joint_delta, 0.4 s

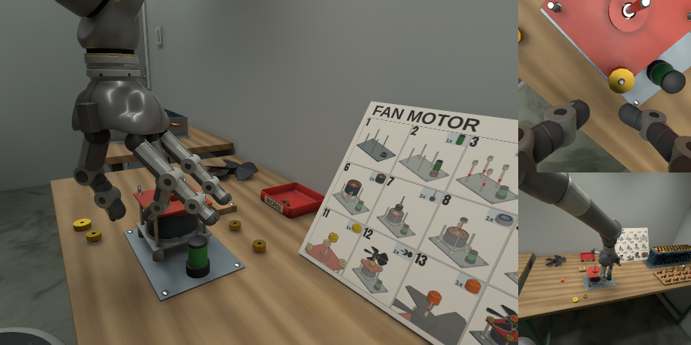R joints 37 25 -25 102 -4 63 -31, 363 -455 913, 3 -3 -100, 61 -79 4, 28, tips 0 -27 176, 30 125 157, 0 24 178, -30 125 157. Torso joints 658. Camera 223 -852 1111, 66 67 -33, 73 -69 5

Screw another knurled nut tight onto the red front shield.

R479479494444451591506505t500498500i500500500m500503500
